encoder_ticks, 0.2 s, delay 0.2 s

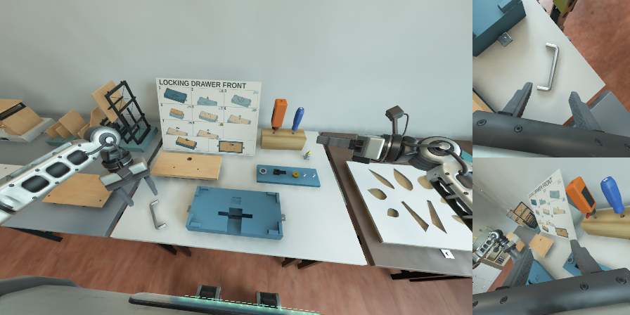R joints 10 53 -10 104 -65 52 -31, 473 -212 226, 45 85 -27, 69 -52 -50, 64. L joints 17 60 -27 103 -102 100 -118, 326 329 67, -28 -20 -94, -59 81 0, 64. Torso joints 464. Base. Camera 118 7 534, 65 6 -76, 9 -100 0
2166,2649,1937,3227,1310,2639,1691,64,2243,2725,1745,3220,886,3186,709,64,464,0,0,2048

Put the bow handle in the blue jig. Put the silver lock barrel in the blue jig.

2393,2625,1690,3127,958,2691,1824,64,2242,2725,1748,3221,887,3185,712,64,464,0,0,2048
